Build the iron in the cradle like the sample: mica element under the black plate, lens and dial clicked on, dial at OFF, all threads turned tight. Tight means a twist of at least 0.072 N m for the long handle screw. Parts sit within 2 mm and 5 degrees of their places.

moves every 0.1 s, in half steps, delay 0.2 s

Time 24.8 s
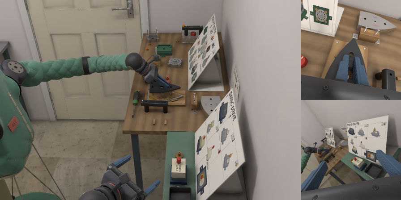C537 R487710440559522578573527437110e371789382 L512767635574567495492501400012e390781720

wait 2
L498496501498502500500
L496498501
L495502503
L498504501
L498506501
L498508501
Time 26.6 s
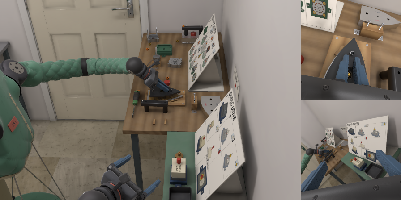C537 R487710440559522578573527437110e371789382 L512773635574567494491500400012e387784720

L498508501
L498504501
L498504501
L498506501
L496504501
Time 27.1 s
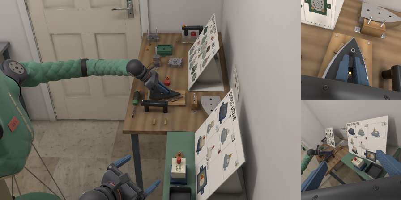C537 R487710440559522578573527437110e371789382 L512777635574567494491500400012e386785720

L495500503
hold
L498496501
hold
hold
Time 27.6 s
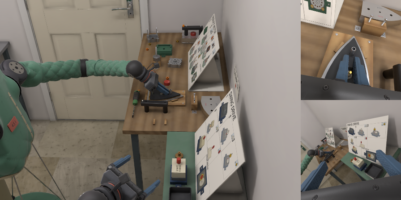C537 R487710440559522578573527437110e371789382 L512778635574567494491500400012e385785720

hold
hold
hold
L500498502500500500514
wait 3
L498498501
hold
hold
L485484502
L477470502501504502500
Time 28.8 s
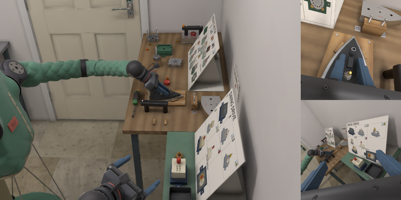C537 R487710440559522578573527437110e371789382 L512778635574567494491500400026e386786720

L495464495507510506500
L524466485514518510513
L548478479521528515500
L561488478526536521537
L568492476527544523500
